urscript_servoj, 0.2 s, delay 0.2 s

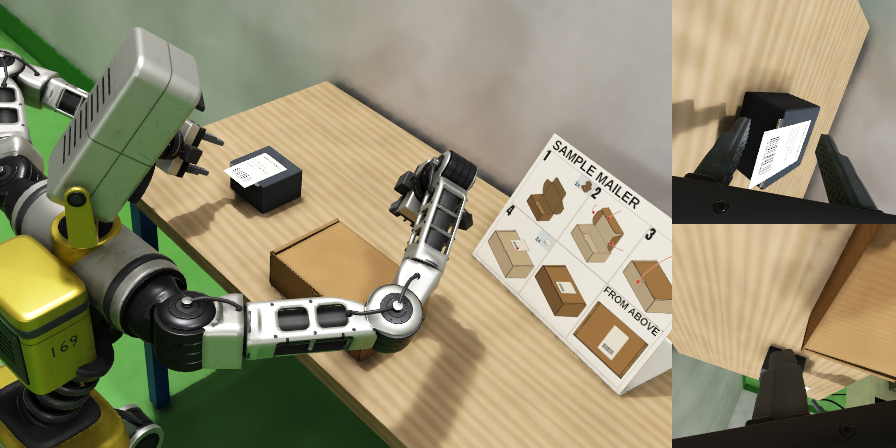R joints 87 41 -65 67 -73 85 -86, 579 -184 176, 16 60 -79, -88 -28 -39, 0. L joints 118 66 -123 135 -143 64 -4, 481 242 114, 80 1 -60, 60 0 80, 60. Torso joints 347. Base. Camera -444 -888 1125, 60 50 -63, 68 -73 8
servoj([1.5192, 0.7088, -1.1376, 1.1762, -1.2675, 1.4754, -1.5050]) # right
rq_move(255) # right
servoj([2.0517, 1.1454, -2.1445, 2.3524, -2.4893, 1.1102, -0.0688]) # left
rq_move(116) # left
set_torso([0.347])
set_base([0.000, 0.000, 0.0000])

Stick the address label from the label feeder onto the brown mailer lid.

servoj([1.5177, 0.7091, -1.1400, 1.1761, -1.2711, 1.4715, -1.4977]) # right
rq_move(254) # right
servoj([2.0468, 1.1425, -2.1459, 2.3448, -2.4911, 1.1042, -0.0685]) # left
set_base([-0.054, 0.003, -0.1087])
